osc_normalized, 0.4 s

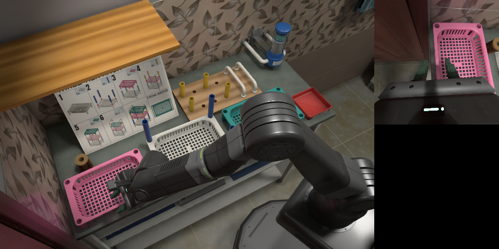R 567 454 106, 33 51 -79, 92 -35 16, 41. Camera 189 515 1000, 38 -40 -83, -74 -67 -2

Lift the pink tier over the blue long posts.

[0.005, 0.007, -0.023, 0.000, 0.000, 0.000, 0.26]
